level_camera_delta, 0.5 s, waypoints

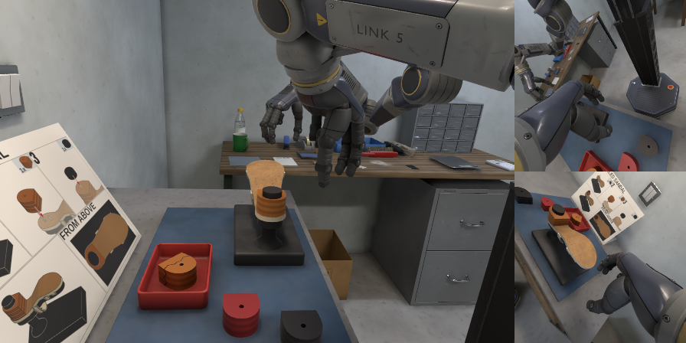R 76 173 841, 0 100 0, -84 0 -54, 66, tips 15 6 124, 24 87 125, 6 87 125, -10 40 66, -21 39 60. L 117 137 443, 0 100 0, -62 0 -78, 51, tips 15 -14 124, 24 -80 125, 6 -80 125, -10 -40 66, -22 -39 59. Base. Camera 1252, 1 31 95, 100 -4 0

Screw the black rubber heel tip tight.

done
